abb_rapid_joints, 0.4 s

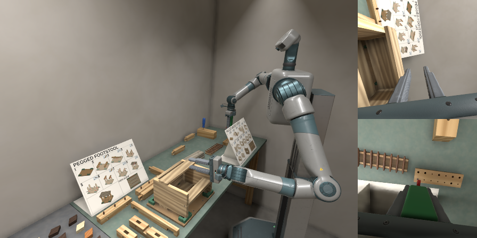R joints 81 87 -117 120 69 -59 60, 363 -512 179, 0 0 -100, -36 -93 -1, 42. L joints -26 27 12 119 86 -19 33, 514 357 261, 94 -32 -11, 10 -4 99, 34. Torso joints 929. Base. Camera 307 1312 823, 27 -91 -31, -96 -29 1
T_ROB_R: MoveAbsJ [80.8,86.8,-117.2,119.7,69.5,-59.0,59.6], vmax, fine, tool0;
T_ROB_R: g_MoveTo 41.8;
T_ROB_L: MoveAbsJ [-26.2,27.3,12.3,118.5,86.0,-18.9,33.2], vmax, fine, tool0;
T_ROB_L: g_MoveTo 33.6;
Set_torso [928.9];
Set_base [0.0,0.0,0.0];

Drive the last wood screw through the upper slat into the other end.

T_ROB_R: MoveAbsJ [82.2,84.1,-123.6,117.4,66.6,-54.4,61.5], vmax, fine, tool0;
T_ROB_R: g_MoveTo 31.5;
T_ROB_L: MoveAbsJ [-26.3,27.3,12.2,118.5,86.3,-18.8,32.9], vmax, fine, tool0;
Set_base [0.1,0.0,0.0];
